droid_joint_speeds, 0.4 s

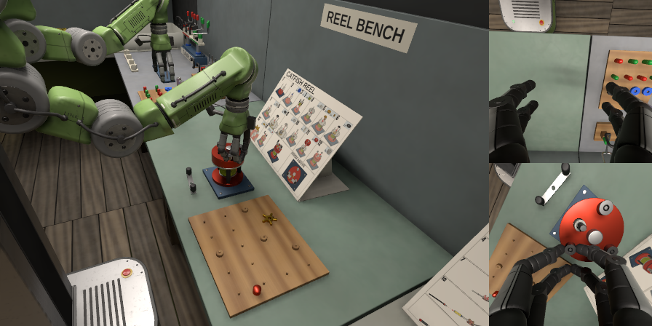R joints -8 2 42 70 119 149 87, 520 -136 128, 0 1 -100, 77 63 0, 14, tips 19 -15 146, 18 15 146, -18 6 147, -18 -6 147. L joints 29 -13 77 54 110 159 -9, 446 401 203, 0 0 -100, -1 100 0, 108, tips 18 62 147, 18 -62 146, -18 -62 147, -18 62 147. Torso joints 791. Base. Camera 229 -758 588, 38 73 -57, 90 -43 6

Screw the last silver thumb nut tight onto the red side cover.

[0.00, -0.01, -0.03, 0.06, -0.02, 0.01, 0.18, 1.00, 0.000, 0.044, -0.026, 0.000, -0.060, -0.042, 0.000, -0.057, -0.046, 0.000, 0.057, -0.046, 0.00, 0.00, 0.00, 0.00, 0.00, 0.00, 0.00, 0.14, 0.000, 0.000, 0.000, 0.000, 0.000, 0.000, 0.000, 0.000, 0.000, 0.000, 0.000, 0.000, 0.000, 0.000, 0.000, 0.000]
